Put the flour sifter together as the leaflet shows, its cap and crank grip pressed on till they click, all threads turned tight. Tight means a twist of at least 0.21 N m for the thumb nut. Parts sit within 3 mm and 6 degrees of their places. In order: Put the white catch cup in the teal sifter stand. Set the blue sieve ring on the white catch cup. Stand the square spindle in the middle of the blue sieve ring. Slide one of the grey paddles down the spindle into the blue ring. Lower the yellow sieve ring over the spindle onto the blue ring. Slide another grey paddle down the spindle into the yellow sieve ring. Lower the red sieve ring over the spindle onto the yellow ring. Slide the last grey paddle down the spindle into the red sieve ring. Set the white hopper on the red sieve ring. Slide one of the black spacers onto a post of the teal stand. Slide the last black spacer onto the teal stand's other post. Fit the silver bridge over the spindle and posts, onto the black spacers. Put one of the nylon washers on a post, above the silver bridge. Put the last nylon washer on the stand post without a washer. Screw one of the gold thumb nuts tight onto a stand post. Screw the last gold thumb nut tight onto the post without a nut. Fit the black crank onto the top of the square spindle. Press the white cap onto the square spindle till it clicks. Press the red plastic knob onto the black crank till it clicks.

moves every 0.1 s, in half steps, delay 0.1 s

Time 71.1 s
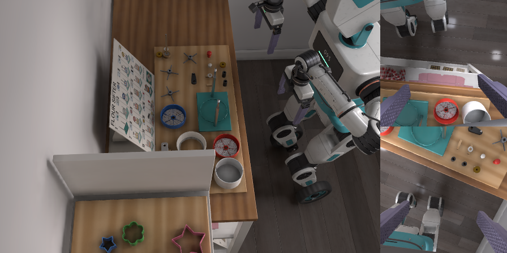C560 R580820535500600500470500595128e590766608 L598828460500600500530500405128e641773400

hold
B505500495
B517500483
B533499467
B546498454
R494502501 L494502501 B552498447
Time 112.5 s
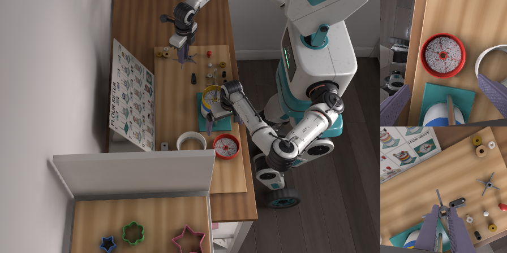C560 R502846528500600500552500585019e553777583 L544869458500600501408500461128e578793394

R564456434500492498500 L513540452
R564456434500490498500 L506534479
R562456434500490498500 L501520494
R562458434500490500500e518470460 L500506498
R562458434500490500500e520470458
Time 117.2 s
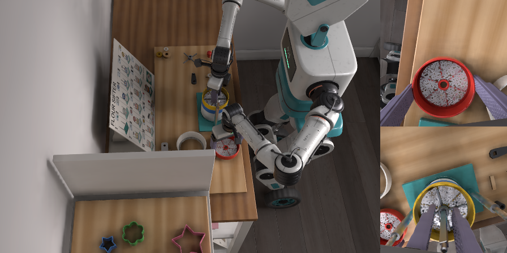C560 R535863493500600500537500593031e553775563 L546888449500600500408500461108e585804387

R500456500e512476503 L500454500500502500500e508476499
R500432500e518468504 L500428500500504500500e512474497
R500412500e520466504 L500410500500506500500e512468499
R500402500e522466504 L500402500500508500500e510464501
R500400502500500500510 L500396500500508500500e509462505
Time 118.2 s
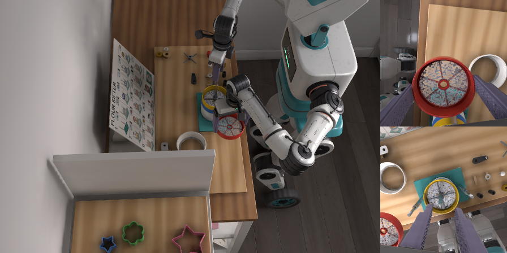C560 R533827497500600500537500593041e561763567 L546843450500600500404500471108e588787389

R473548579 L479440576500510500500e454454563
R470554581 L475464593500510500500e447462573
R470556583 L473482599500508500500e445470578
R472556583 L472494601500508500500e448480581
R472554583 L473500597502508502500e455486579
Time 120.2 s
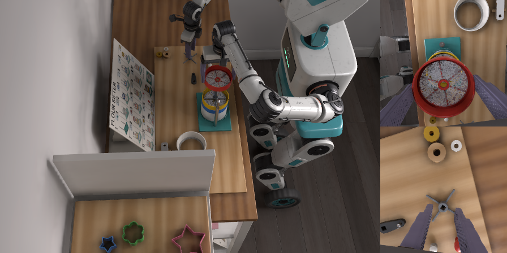C560 R508882568500600500537500593041e561792616 L534830493500600500401500486108e565773425

hold
R500514498 L500512500
R502530498 L500522500
R500534500 L498524500
R500528502500500500460 L500520500
R500518500 L500520500
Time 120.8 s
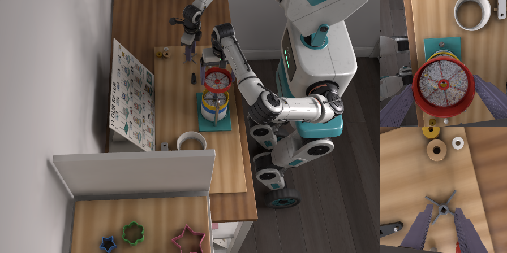C560 R508888568500600500537500593041e560795616 L534835493500600500401500485108e564775425

R500508500 L500524500
L500540500e496512496
Re500492498 L500554500e493516495
L500562500e489524495
L500564498e489526495
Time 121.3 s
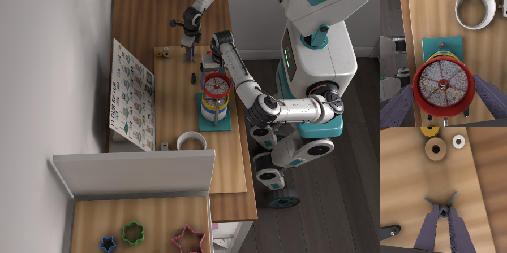C560 R508890568500600500537500593019e560794615 L534845493500600500401500486108e562780424

L500552500
L500538500
L500526500
L500516500
L500508500
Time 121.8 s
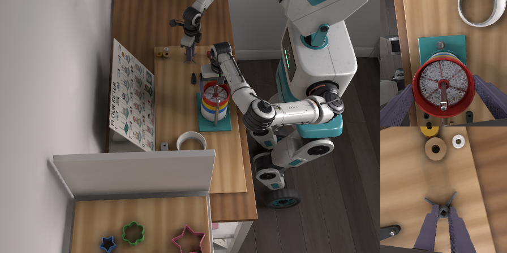C560 R508890568500600500537500593019e560794615 L534857493500600500401500486108e561784423

hold
hold
L500500500500502500512
hold
L500500500500500500500
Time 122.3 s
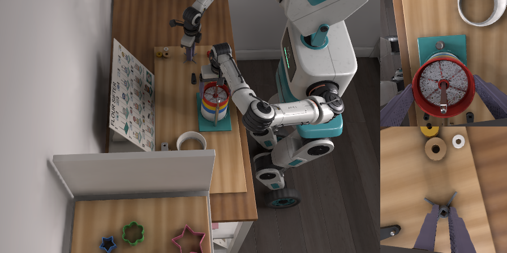C560 R508890568500600500537500593019e560794615 L534858493500600500401500486108e561784423

hold
hold
hold
R500492500 L500492500
R500478500 L500478500
R500456500500502500500 L500460500500500500508
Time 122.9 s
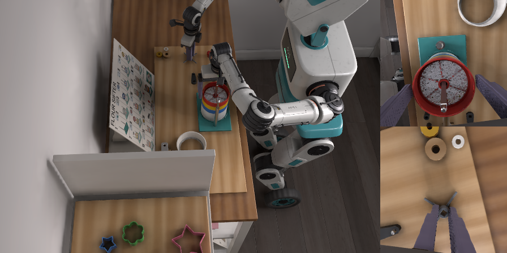C560 R508888568500600500537500593019e560794615 L534856493500600500401500486120e561784423

R500434500500506500500 L498442498
R500414498500512500500 L499446488e514474495
R502404498500516500500 L497470472e516484482
R503400490500518500500 L495500452
R506400479502520498500e511454485 L491526433
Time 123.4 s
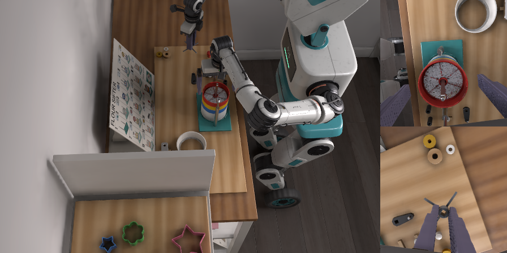C560 R509864567499600499548501588019e565784617 L533846487500600500401500486128e565780419

R511406465502522498500e505450473 L486542419
R519416448500522498500e503454468 L482550413
R524430433500522500500 L474552414
R527444421500520500500 L462550419
R530458413500518498500 L449550425
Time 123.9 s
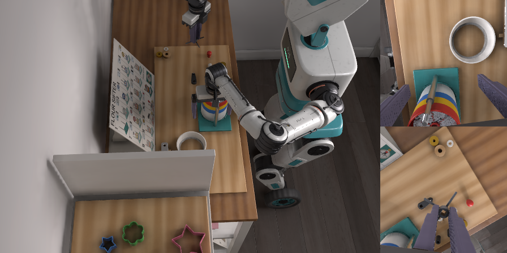C560 R514842552499600500565500576019e565772607 L527859464500600501401500486128e571790403

R531468409500518498500 L439550432e503526486
R531474407498518500500 L436548440
R531474407498518500500e496470438 L441546447
R533474406498518500500e497470432 L454542462
R533474404500518500500e499474430 L474538480
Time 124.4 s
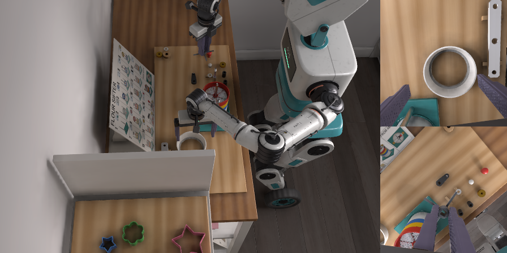C560 R522835529500600500576500565019e563765593 L512871449501600501401501486128e570796402

R533474406500518500500e501478426 L489526493
R533474406498518500500e503482425 L496510498
R531474409498516500500e507486427
R530476415498516500500e509488429
R523482429498514500500
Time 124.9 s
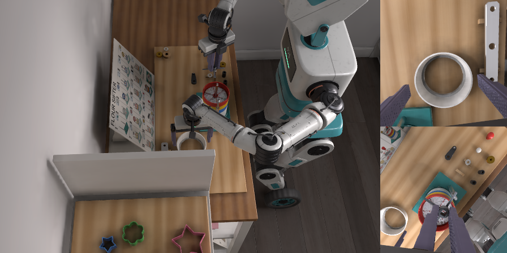C560 R532827500500600501587499550019e564759568 L510876448500600500401500486128e569799402

R515488450498508500500
R509492473498504500500
R503496490500502500500
hold
hold
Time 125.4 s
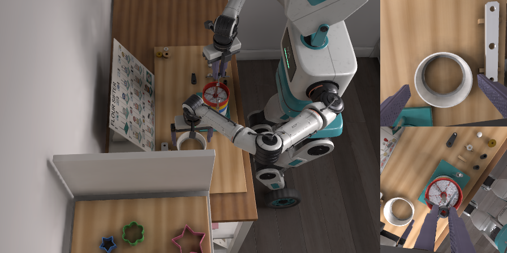C560 R534825493500600500589500546019e565759562 L510875448500600500401500486128e569798402

hold
hold
R502516500 L500510500
R502534500500498500500 L500522500
R500546500 L500532500
R500548500 L500536500
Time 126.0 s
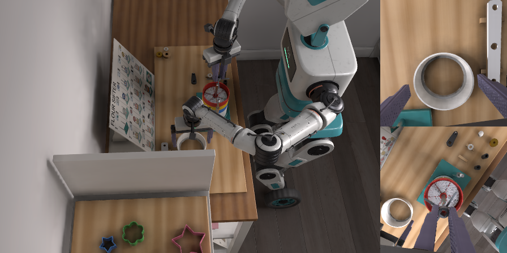C560 R534830493500600500588500547019e564760562 L510879448500600500401500486128e569800402

R500538500 L500532500
R500528500 L500522500500500500460
R500526500 L500512500500500500460
R500534500e498504498 L500506500500500500460
R500552500
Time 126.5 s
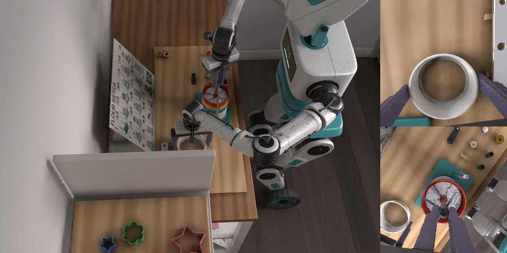C560 R534840493500600500588500547019e561763563 L510885448500600500401500486128e568803402

R500564500 L500500500500500500460
R500562500 L500500500500500500490
R500550500 L500500500500500500490
R500534500 L500500500500500500490
R500520500
